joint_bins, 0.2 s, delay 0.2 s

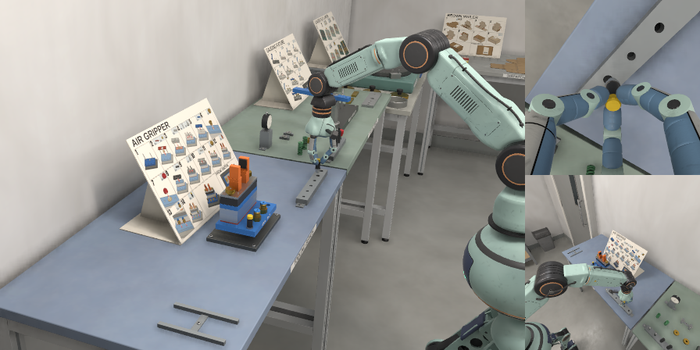R joints 22 41 73 3 59 -35, 547 -227 78, -1 0 -100, 98 20 -1, 9, tips 0 -12 146, 12 6 146, -11 6 146. Torso joints 272. Base. Camera 164 1418 768, 30 -86 -41, -94 -34 3

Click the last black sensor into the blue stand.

114 123 131 127 129 143 0 128 128 128 128 128 128 128 128 128 128 128 128 128
